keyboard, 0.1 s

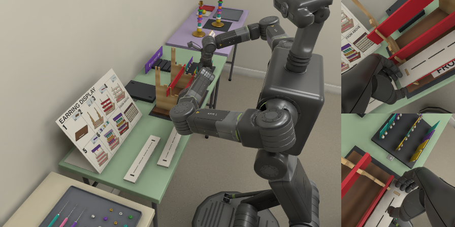R 162 866 1297, -27 86 -43, 27 50 83, 47, tips 15 15 125, 21 77 125, 4 77 125, -12 78 122, -28 80 109. L 96 877 1065, 16 99 -1, 92 -15 -36, 25, tips 15 -27 125, 21 -66 126, 4 -67 126, -12 -67 121, -28 -69 109. Base. Camera 977, 0 66 75, 100 0 0

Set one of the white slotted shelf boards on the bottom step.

R> r3 z3 index 0 1 0 ring -1 1 0 little 0 1 0 L> r3 index 1 -1 0
